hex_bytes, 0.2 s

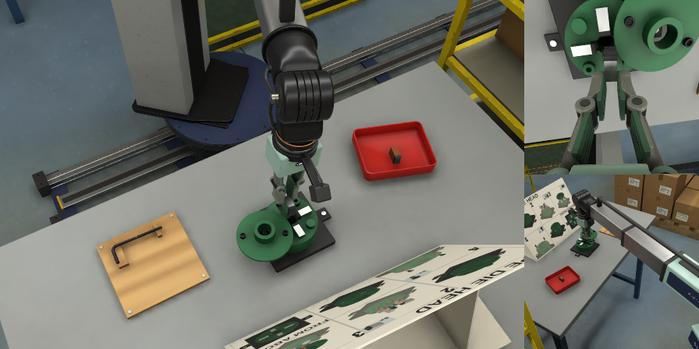R 45 843 538, -7 100 -5, -90 -9 -42, 11. Base. Camera 944, 1 83 56, 100 -1 0

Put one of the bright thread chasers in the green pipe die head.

7BE7EC8847F58027D2FF3800800800
